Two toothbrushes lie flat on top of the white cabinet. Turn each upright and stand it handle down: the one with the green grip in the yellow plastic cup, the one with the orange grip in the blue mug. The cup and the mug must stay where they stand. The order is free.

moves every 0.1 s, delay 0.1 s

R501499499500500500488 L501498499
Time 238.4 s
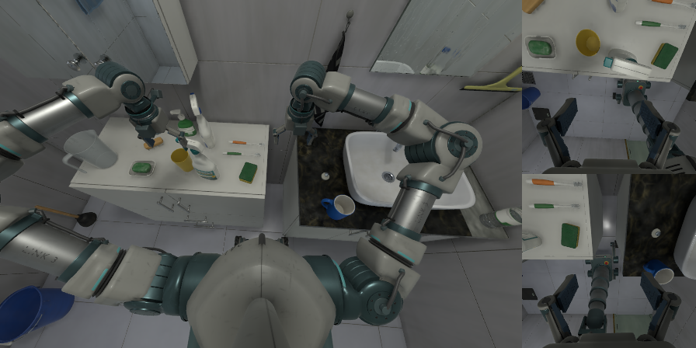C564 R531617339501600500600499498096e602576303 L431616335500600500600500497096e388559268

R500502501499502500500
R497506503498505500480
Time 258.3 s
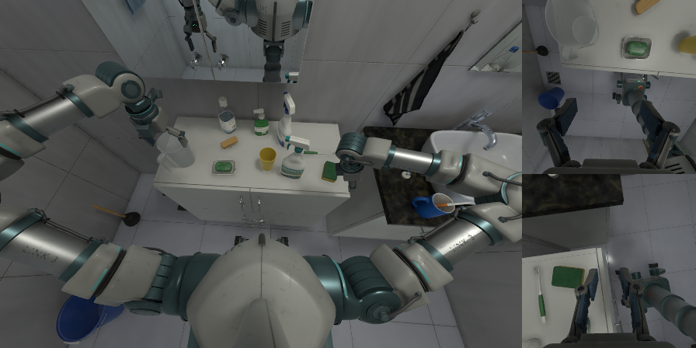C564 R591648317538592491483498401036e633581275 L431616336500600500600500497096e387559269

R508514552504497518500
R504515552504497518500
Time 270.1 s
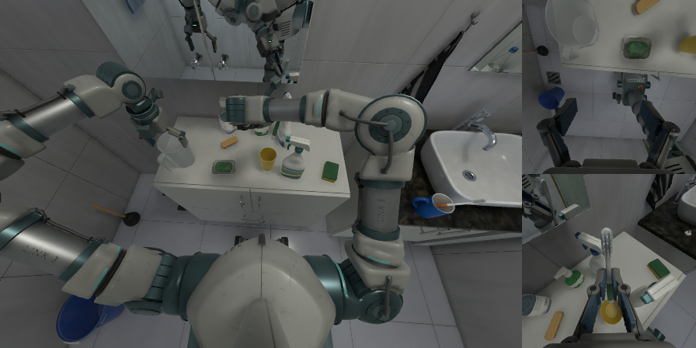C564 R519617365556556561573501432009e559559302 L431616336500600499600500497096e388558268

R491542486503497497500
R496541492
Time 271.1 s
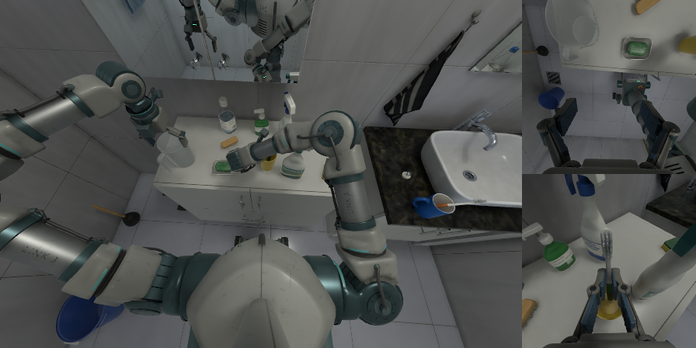C564 R516656361556553564575500434009e548577312 L431616335500600500600500497096e389558268

R501502499
hold
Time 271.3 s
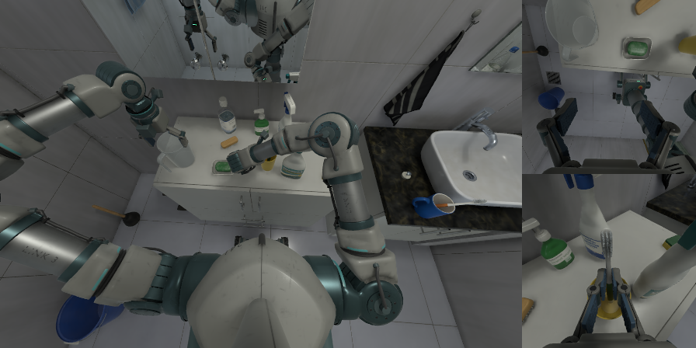C564 R516657361556553564575501434009e548578312 L431616335500600500600500497096e389558268

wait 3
R502498499
hold
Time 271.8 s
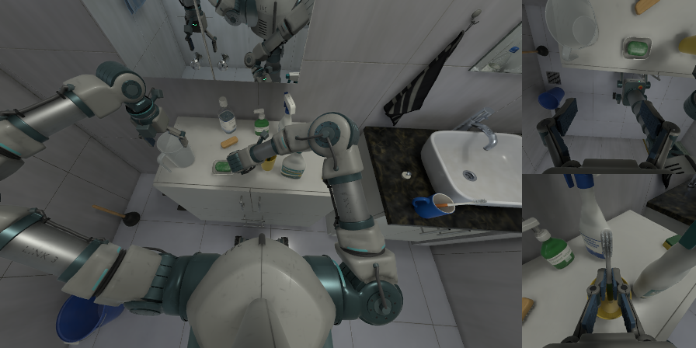C564 R516657361556553564575501434009e548578312 L431616335500600499600500497096e389558268

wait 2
R501499498
R500501498e501506503
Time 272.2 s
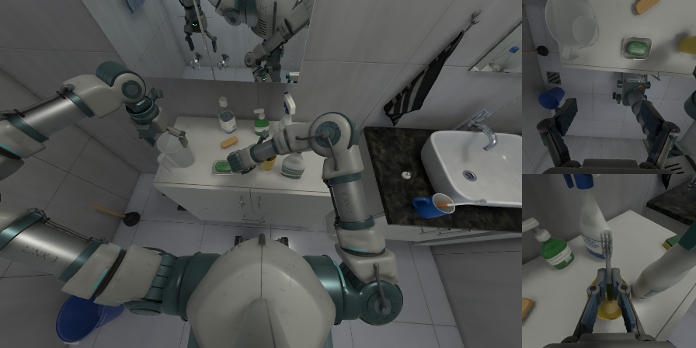C564 R516657361556553564575501434009e548578312 L431616335500600499600500497096e389558268

R499502497e502510505
R499503498e502513506
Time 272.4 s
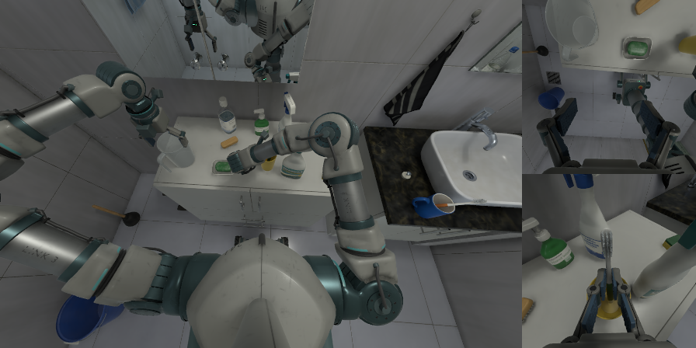C564 R516657361556553564575501434009e548578313 L431616335500600500600500497096e389558268

R500502498e501509504
R501502498e500505502
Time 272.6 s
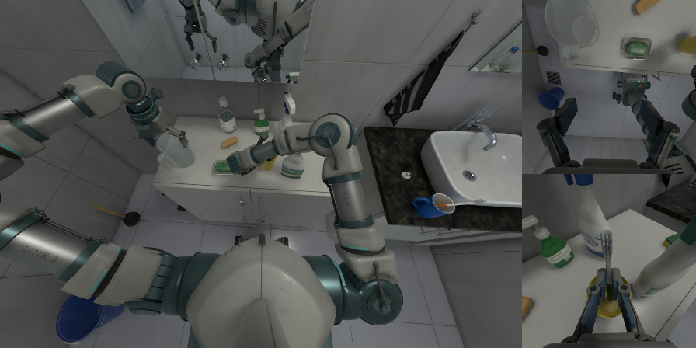C564 R516658361556553563575501434009e549581314 L431616335500600499600500497096e389558268

R501502499
R501502499
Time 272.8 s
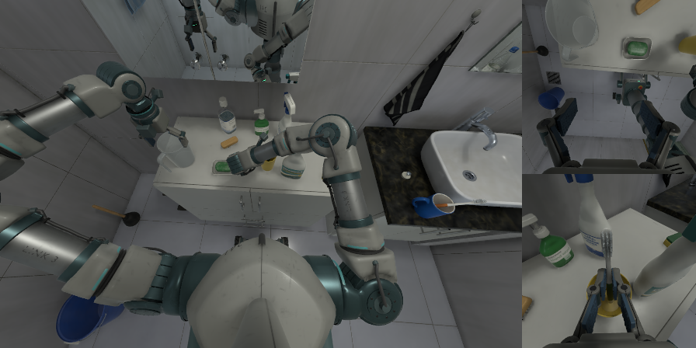C564 R516659361556553564575501434009e549582314 L431616335500600499600500497096e389558268

R501498498
hold
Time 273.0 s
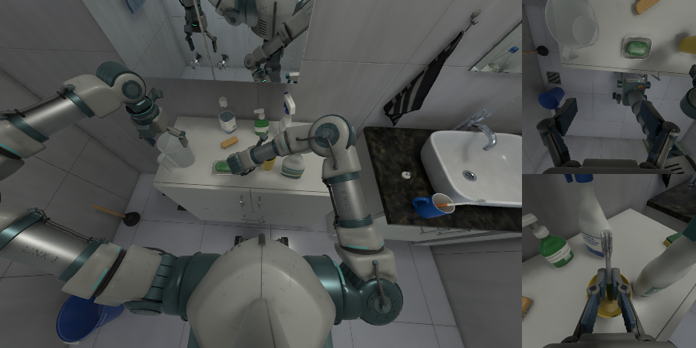C564 R516659361556553564575501434009e549582315 L431616336500600500600500497096e389558269

hold
hold
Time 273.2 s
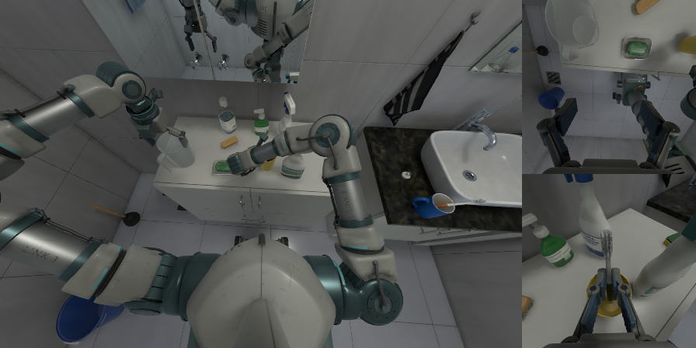C564 R516659360556553564575501434009e549581314 L431616336500600499600500497096e389558268

R501498499
hold
R501499499500500500518
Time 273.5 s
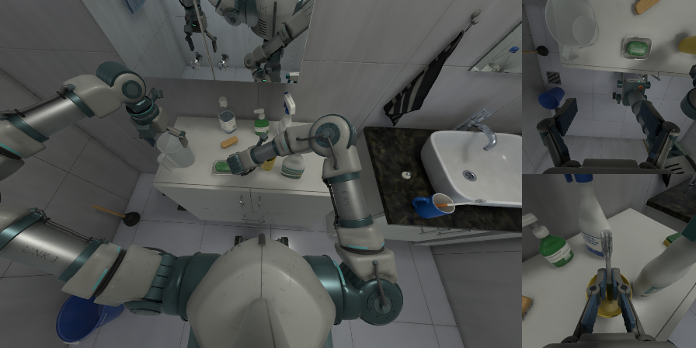C564 R516659361556553564575501434009e549582314 L431616335500600500600500497096e389558268

hold
hold
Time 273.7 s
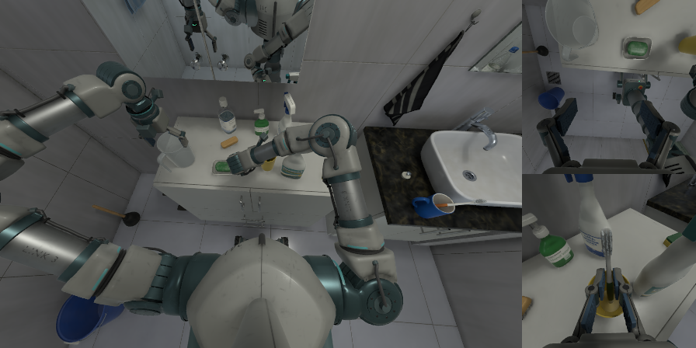C564 R516659361556553564575500434026e549582314 L431616335500600499600500497096e389558268

hold
R500498498500500500509
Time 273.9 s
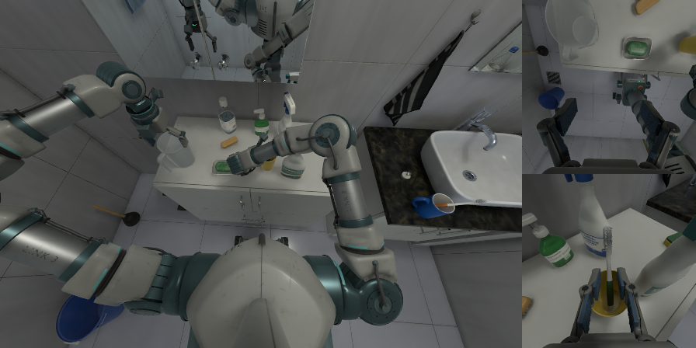C564 R516659361556553564575500434027e549582314 L431616335500600499600500497096e389558268

R499496497
R496493494
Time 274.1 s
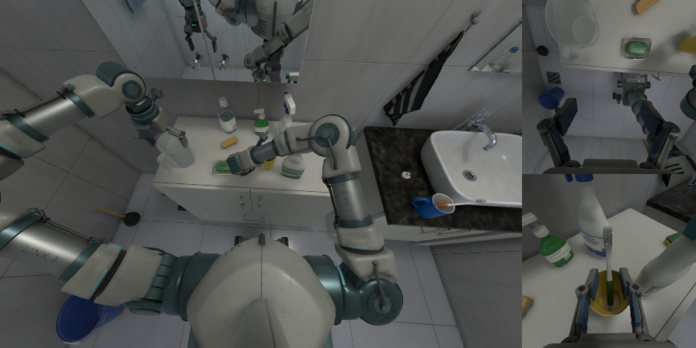C564 R515659360556553564575500434036e549581314 L431616335500600499600500497096e389558268

R490488487
R484483480
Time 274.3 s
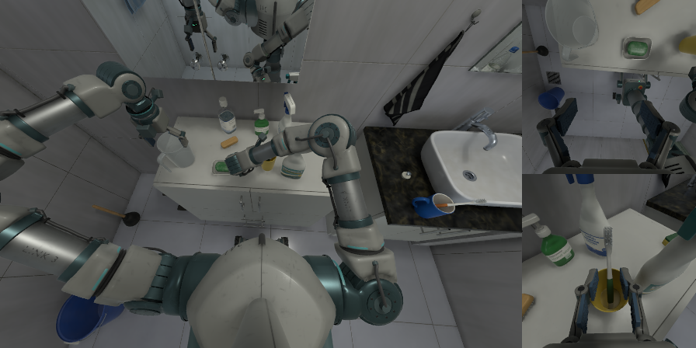C564 R514657359556553563575500434036e548581314 L431616335500600499600500497096e388558268

R481479475
R480479475
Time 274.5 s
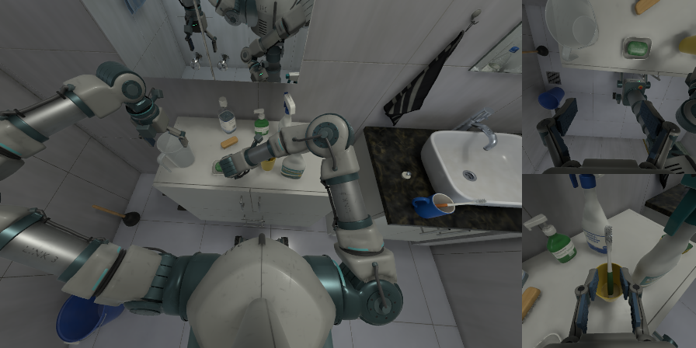C564 R509652353556553564575500434036e545578312 L431616335500600499600500497096e389558268

R484482480
R490487486
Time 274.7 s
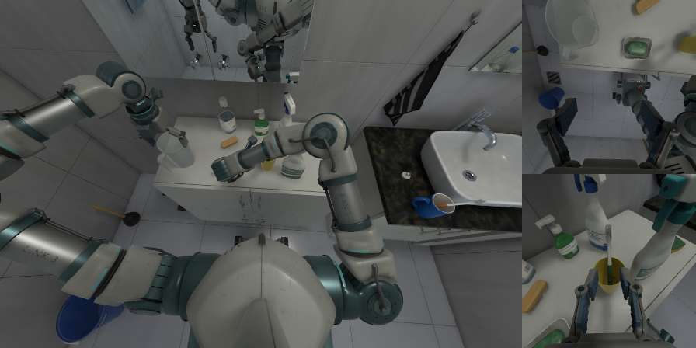C564 R505648348556553564575500434036e542576310 L431616336500600499600500497096e389558268

R496494493
hold
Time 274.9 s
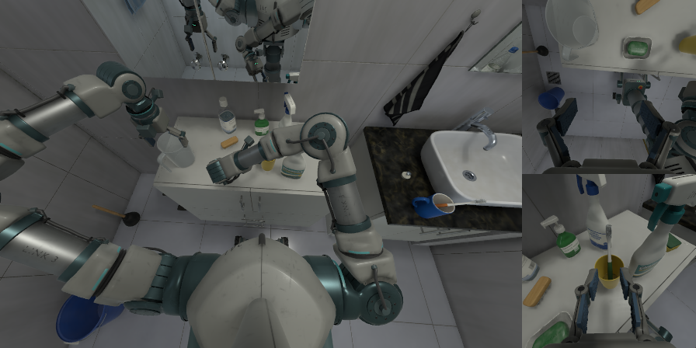C564 R503647347556553564575500434036e542575310 L432616336500600499600500497096e389558268

hold
hold
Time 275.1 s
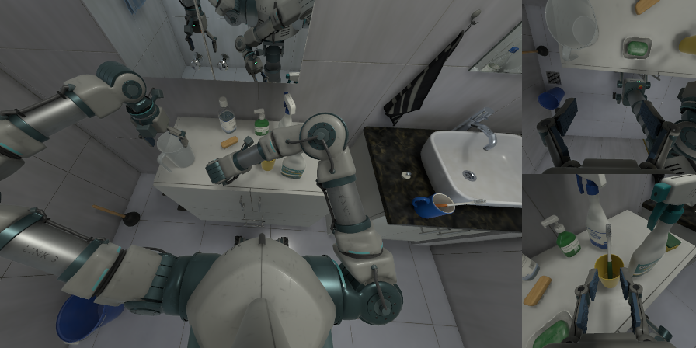C564 R503647347556553563575500434036e542575310 L432616336500600499600500497096e389558268

hold
R501498499
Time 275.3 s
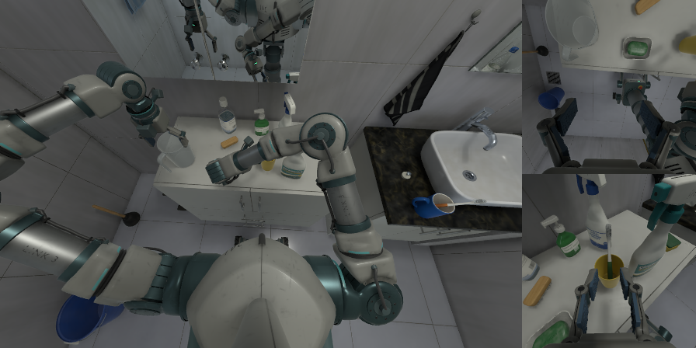C564 R503647347556553563575500434036e542575310 L432616336500600499600500497096e389558268

hold
hold
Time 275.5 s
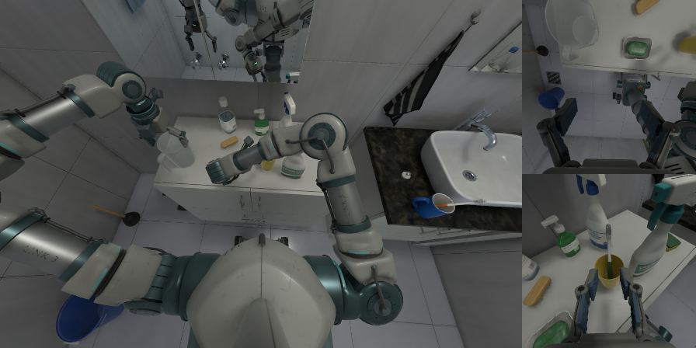C564 R503647347556553563575500434036e542575310 L432616336500600499600500497096e389558268

hold
hold
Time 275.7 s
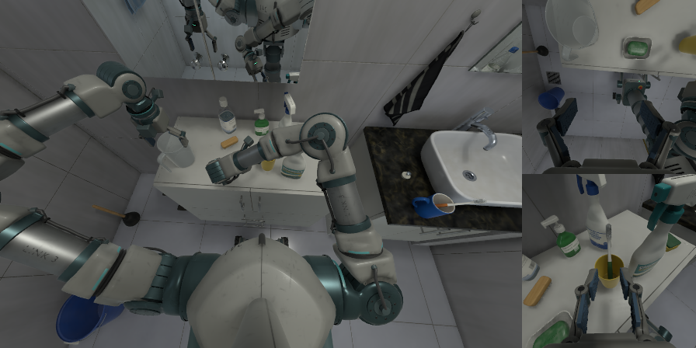C564 R503647347556553563575500434036e542575310 L432616336500600499600500497096e389558268

done
